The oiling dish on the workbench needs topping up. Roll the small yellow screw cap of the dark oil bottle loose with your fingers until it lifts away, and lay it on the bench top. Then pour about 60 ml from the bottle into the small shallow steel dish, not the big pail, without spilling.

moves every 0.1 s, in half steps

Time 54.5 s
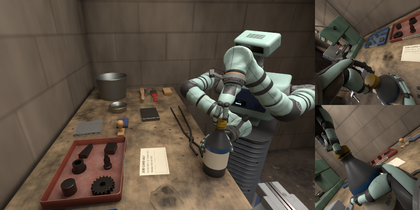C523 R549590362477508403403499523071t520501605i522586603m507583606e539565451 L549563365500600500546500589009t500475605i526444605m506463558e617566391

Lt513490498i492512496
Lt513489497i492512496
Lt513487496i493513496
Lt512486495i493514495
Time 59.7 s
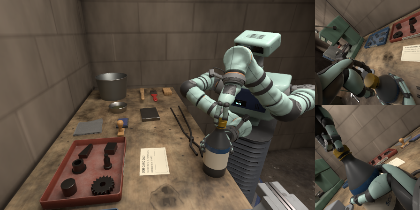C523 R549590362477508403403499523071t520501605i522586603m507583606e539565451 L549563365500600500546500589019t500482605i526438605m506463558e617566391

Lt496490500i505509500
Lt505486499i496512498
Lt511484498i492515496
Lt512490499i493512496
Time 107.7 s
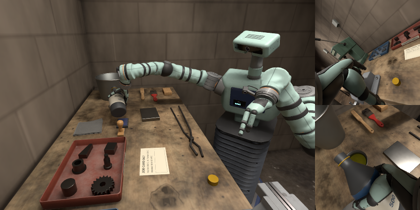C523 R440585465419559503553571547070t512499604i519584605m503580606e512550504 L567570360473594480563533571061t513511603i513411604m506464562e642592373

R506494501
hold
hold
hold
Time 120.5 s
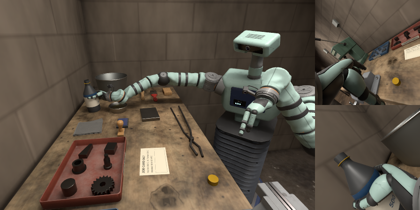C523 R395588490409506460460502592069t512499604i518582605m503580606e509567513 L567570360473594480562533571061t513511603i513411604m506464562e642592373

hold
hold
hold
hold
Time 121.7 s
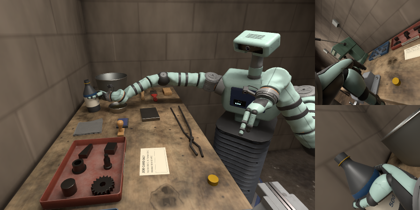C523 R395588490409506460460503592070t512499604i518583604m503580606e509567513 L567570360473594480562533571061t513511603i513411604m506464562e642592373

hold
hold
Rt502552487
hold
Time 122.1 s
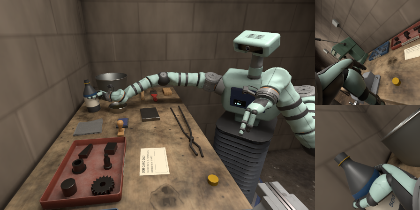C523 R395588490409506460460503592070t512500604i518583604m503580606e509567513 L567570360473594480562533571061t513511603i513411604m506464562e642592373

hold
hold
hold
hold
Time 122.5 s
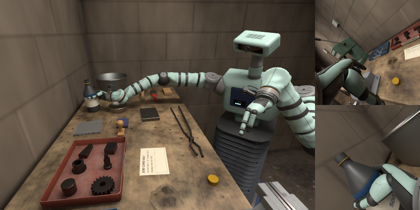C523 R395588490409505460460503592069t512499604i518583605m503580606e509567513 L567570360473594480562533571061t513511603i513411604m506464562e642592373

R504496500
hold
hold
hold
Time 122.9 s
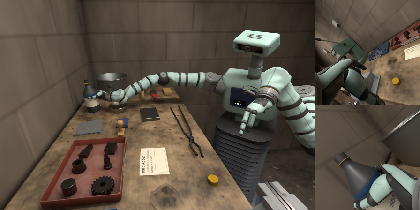C523 R395588490409505460460503592069t511499604i518583605m503580606e509567514 L567570360473594480563533571061t513511603i513411604m506464562e642592373

Rt502548491i499468501m501478497
Rt500522499i500486502m501489499
Rt500500499i500499500m500499500
Rt500499500i499500500m500501500
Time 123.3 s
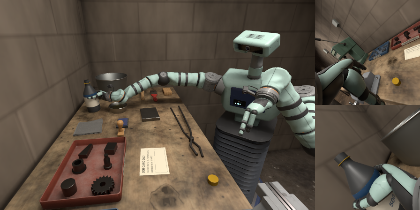C523 R395588490409506460460503592073t512498604i519586604m503582606e509567514 L567570360473594480562533571061t513511603i513411604m506464562e642592373

Rt499498500i499499501m500501500
Rt500499500i499500501m500501500
Rt500498500i500502500m500503500
Rt501492499i499505499m500510499
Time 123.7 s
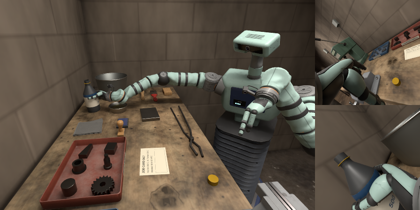C523 R395588490409506460460503592080t511494603i519589604m503584606e509567514 L567570360473594480563533571061t513511603i513411604m506464562e642592373

Rt501485495i499511495m500516495
Rt501482491i499516490m501518491
Rt501480485i499519485m501516489
Rt503487488i500517484m500511491
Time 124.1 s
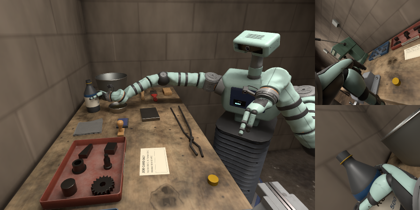C523 R395588490409506460460503592081t513472592i517607595m504604596e509567514 L567570360473594480562533571061t513511603i513411604m506464562e642592373

Rt500492491i500507492m500505495
Rt499499498i501497500
Rt499501501i500498501m500503497
R513492505t499500500
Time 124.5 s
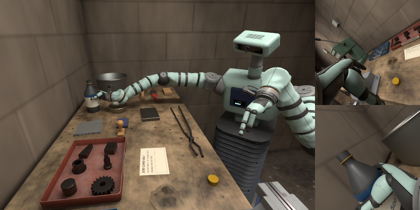C523 R395588490409506460460503592081t513469589i518609590m503609592e509567514 L567570360473594480562533571061t513511603i513411604m506464562e642592373

R526486511i500501499
R543476518
R560464524
R568450522501500498500
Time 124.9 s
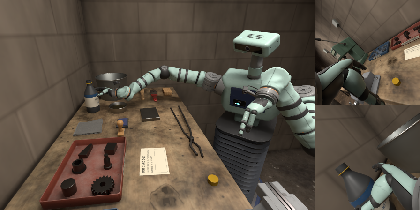C523 R405583494408506460460503592081t512469588i518610590m503610591e511560526 L567570361473594480563533571061t513511603i513411604m506464562e642592373

R570436515503500495500
R563426507503500490500
R555420497505498487500
R549418492505498487500
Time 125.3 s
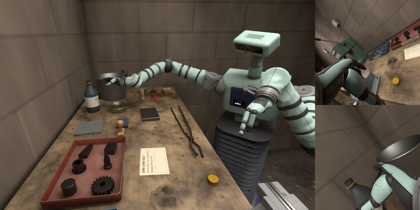C523 R416569495409513460460503592081t512469588i518610590m503610591e517552540 L567570360473594480562533571061t513511603i513411604m506464562e642592373

R545422491505500487500
R536436493506500490500
R528452496504498493500
R517472498
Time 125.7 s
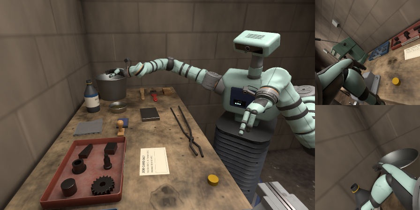C523 R424557493411522461460503592081t512469588i518610590m503610591e520550544 L567570360473594480563533571061t513511603i513411604m506464562e642592373

R507486500
R503494499500500500500
hold
hold
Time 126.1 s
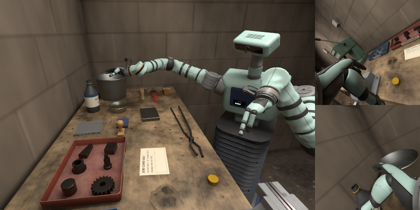C523 R424556493411523460460503592081t512469588i518610590m503610591e521549545 L567570360473594480563533571061t513511603i513411604m506464562e642592373

hold
hold
hold
hold
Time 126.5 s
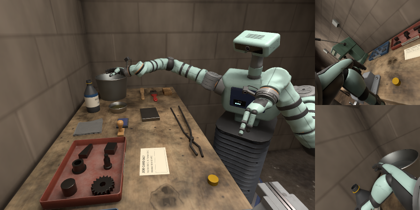C523 R424556493411522460460503592081t512469588i518610590m503610591e521549545 L567570360473594480562533571061t513511603i513411604m506464562e642592373

hold
hold
hold
hold
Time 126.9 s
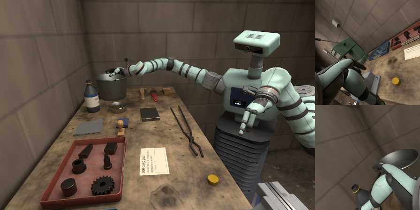C523 R424556493411522460460503592081t512469588i518610590m503610591e521549545 L567570360473594480562533571061t513511603i513411604m506464562e642592373

hold
hold
hold
hold
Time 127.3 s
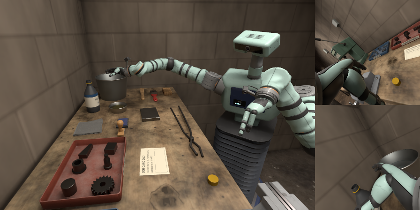C523 R424556493411522460460503592081t512469588i518610590m503610591e521549545 L567570360473594480562533571061t513511603i513411604m506464562e642592373

hold
hold
hold
hold
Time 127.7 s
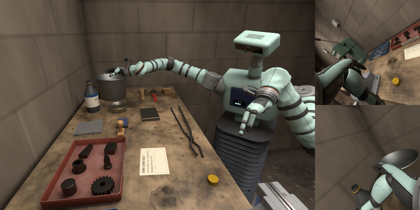C523 R424556493411522460460503592081t512469588i518610590m503610591e521549545 L567570360473594480562533571061t513511603i513411604m506464562e642592373

done
